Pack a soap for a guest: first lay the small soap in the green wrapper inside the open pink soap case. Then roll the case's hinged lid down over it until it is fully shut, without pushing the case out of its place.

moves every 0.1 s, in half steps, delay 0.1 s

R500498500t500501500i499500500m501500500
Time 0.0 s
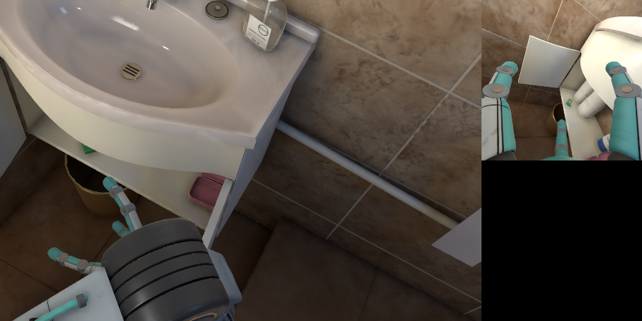C558 R474707336424513564565504576142t500418647i571541647m429541647e504623287

R492506502494494496500t500512500i490494500m510494500
R478520505483486489500
R465536511469476480500t500510499i491495499m509495499
R460548514461472473500t500507499i491495499m509495499
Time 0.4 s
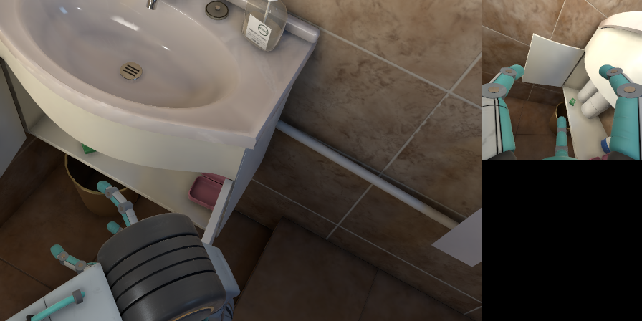C558 R472709336422518560561506579125t500429647i561535647m439535647e503622288

R464556518455472465500t500506500i491495500m509495500
R472560524451474458500t500505500i496497500m504497500
R484556531455480451500t500506500i497498500m503498500
R495550539458486450500t500500501i493496500m507496500
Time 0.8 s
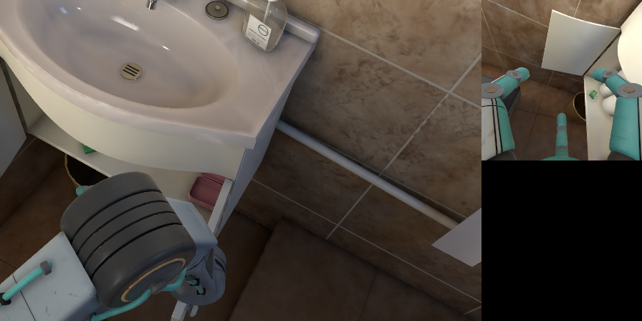C558 R467719339420546539550516585108t500437647i553530647m447530647e495618296

R505538540467492449500t500513501i476486498m524486498
R510528542474498455500t500502500i498499500m502499500
R510518533484500465500i507504500m493504500
Rt500496499
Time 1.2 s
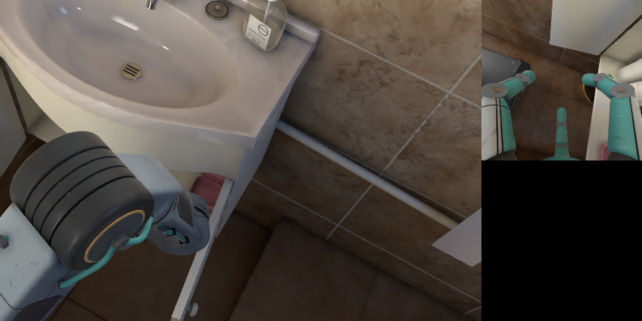C558 R468727345435572524551518584086t500444647i542524647m458524647e484613302

R502502508
hold
hold
hold
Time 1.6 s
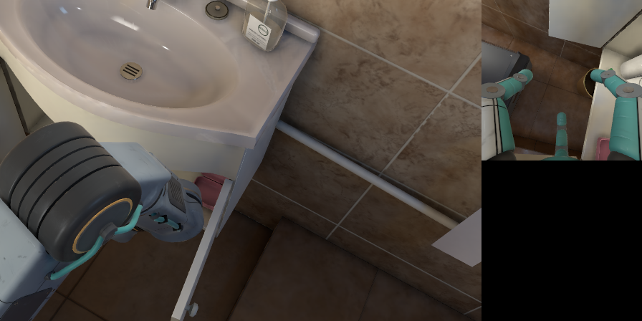C558 R468728347439576523552516584102t500441647i551529647m449529647e481611304

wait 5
R499500498497502499500
R500510496493502495500
R499522494488504490500
R498538492481508485500
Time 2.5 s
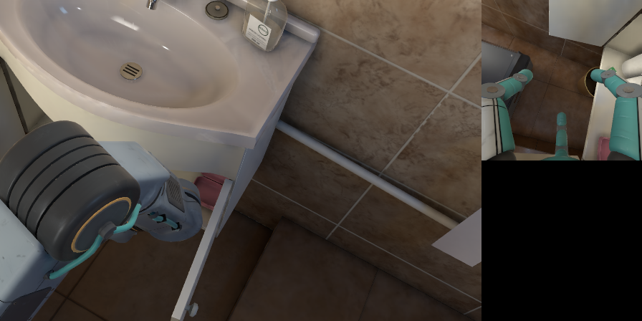C558 R468728346440577522553517583102t500441647i551529647m449529647e480611304

R500550491477512481500
R502560490473516473500
R507568492471518465500
R511572495472522458500
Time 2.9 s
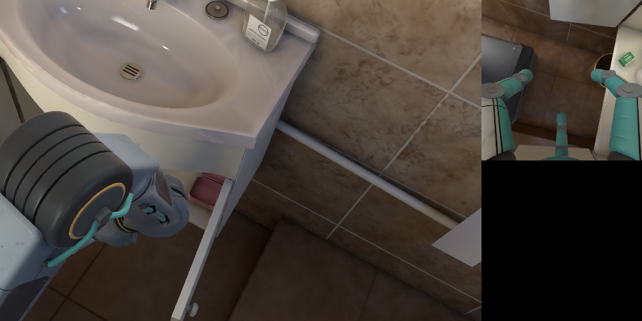C558 R469738345451586515561521577102t500441646i551529647m449529647e478613307

R513574500475526452500
R517570507482532448500
R520562517491534444500
R519552528500536444500
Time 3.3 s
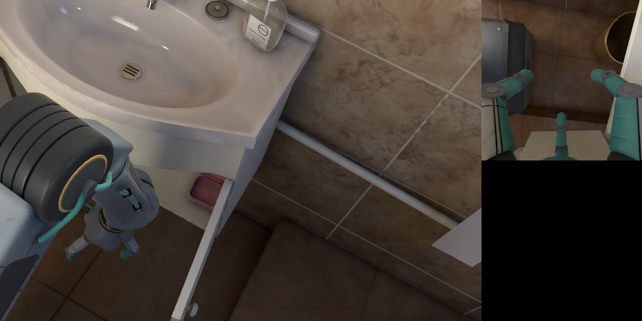C558 R471749344473596508574516566102t500441646i551529647m449529647e472616314

R515542542512536444500
R508528554524536450500
R497516564534534453500
R486502573545530461500
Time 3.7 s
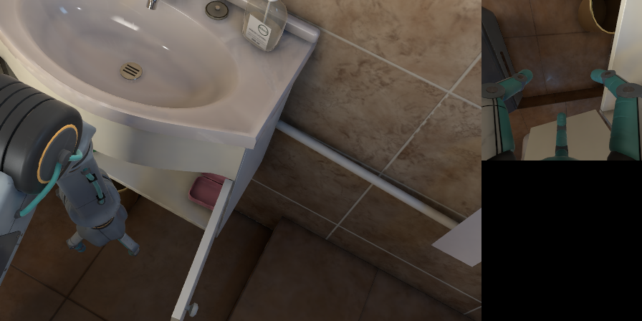C558 R475757351508598515587485547102t500441646i551529647m449529647e463619322

R471490580552526469500
R457480583557520480500
R443474581557516489500
R433470575557510498500
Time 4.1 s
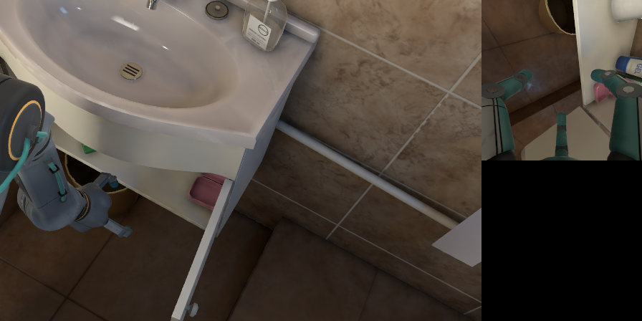C558 R471756365528588538588461526102t500441646i551529647m449529647e452623329

R428468566555506503500
R427468555549502508500
R429468546544498511500
R437472535536496513500
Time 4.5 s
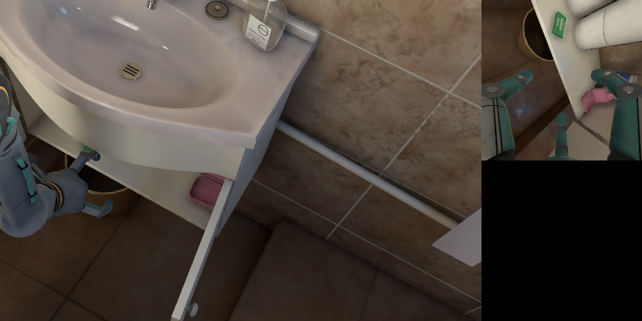C558 R459751376529574561590457510102t500441646i551529647m449529647e442626333

R448478525528496510500
R464484517520498508500
R478490509512498505500
hold
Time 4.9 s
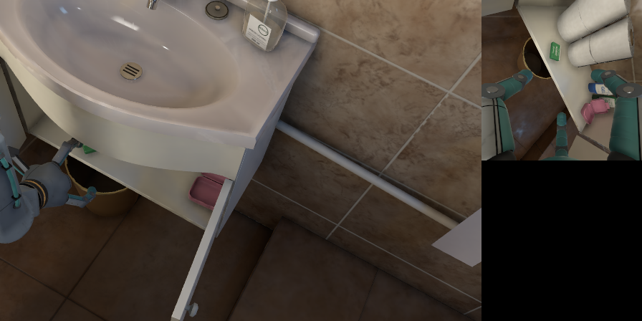C558 R451747381524565572592461505102t500441646i551529647m449529647e437628334

hold
hold
hold
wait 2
Re499498494
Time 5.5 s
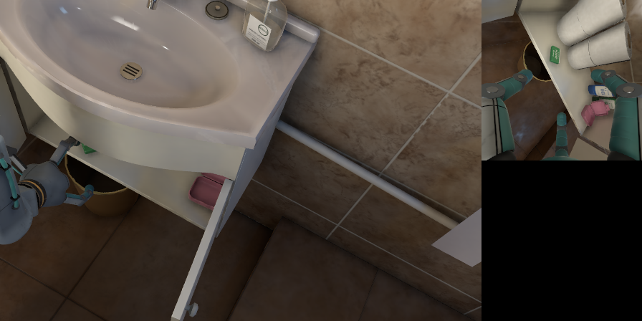C558 R450747381522564573592462505102t500441646i551529647m449529647e436628334

hold
R499496498e499498485
Re498498479
Re498498474
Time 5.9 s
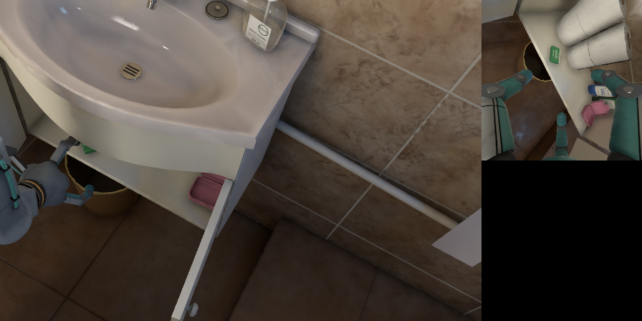C558 R450747381522564573592462505102t500441646i551529647m449529647e436628333

R502496499e498498470
Re499500467
Re499502462
Re497502459
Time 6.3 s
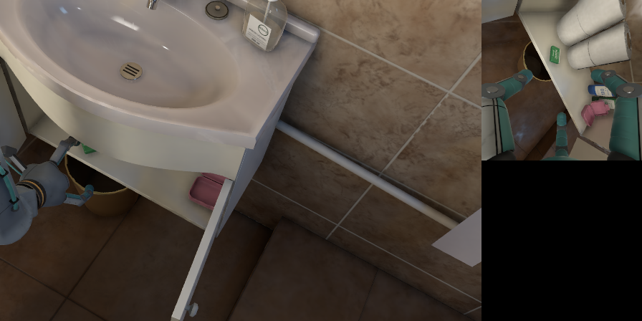C558 R450747381523564573592462505102t500441646i551529647m449529647e436628329

Re496504457
Re498506456
Re497506454
Re497508454
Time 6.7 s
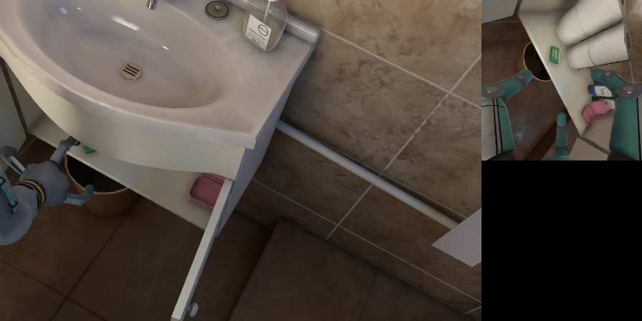C558 R450747381523564573592462505102t500441646i551529647m449529647e435629322

R500498500e497510454
Re497512454
Re496512457
Re498512461
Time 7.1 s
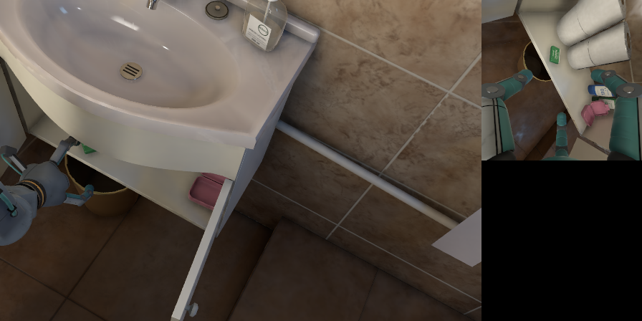C558 R450747381523564573592462505102t500441646i551529647m449529647e435630315

R500500500e499512467
Re498510474
hold
Re500506487
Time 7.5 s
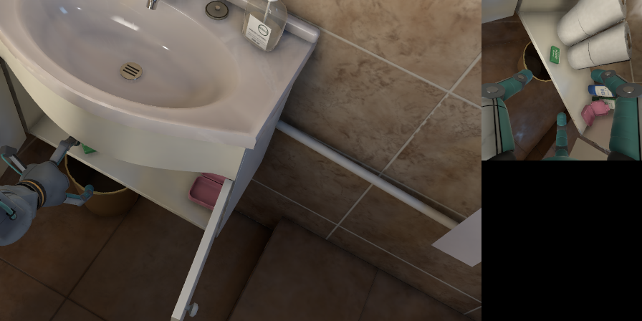C558 R450747381523564573592462505102t500441646i551529647m449529647e435632309

hold
hold
hold
hold
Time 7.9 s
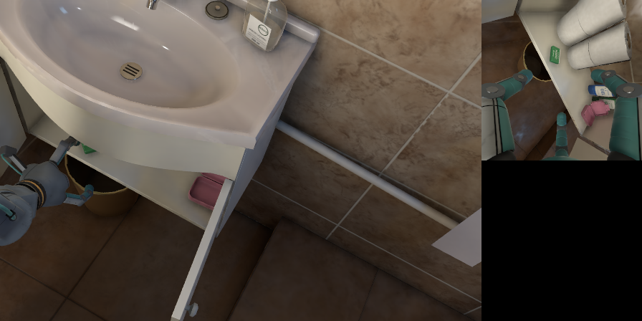C558 R450747381522564573592462505102t500441646i551529647m449529647e435633307

R503506510500496500500t500509500i495497500m505497500
R505514522502490499500t500514500i489494500m511494500
R508526541504480500500
R509534556506472499500t500499500i496498500m504498500
R510542571507466501500t500513498i480489496m520489496
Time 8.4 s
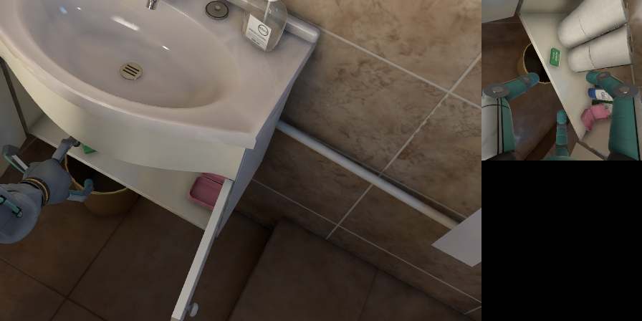C558 R450749384519564575592461509081t500453647i543525647m457525647e436635310

R512548579507464501500t500505499i494496499m506496499
R511550582509462500500t500518497i481489496m519489496
R511550582509462500500t500495501i508504502m493504502
R511546578509464500500i509505502m491505502
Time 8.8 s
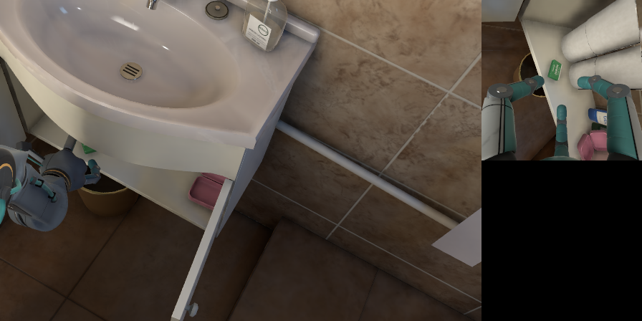C558 R451756397504561579588460525056t500462645i530517645m470517645e444644320

R509542574507470501500
R503536568504478500500
R499532559503486501500
R498524548
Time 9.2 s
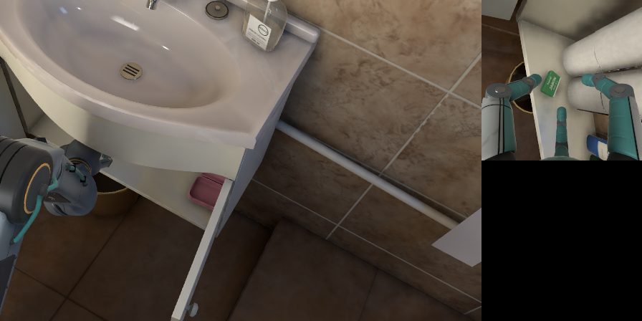C558 R452763408491558581583459538072t500456646i538522647m462522647e451655327

R497518538
R497510524
hold
hold
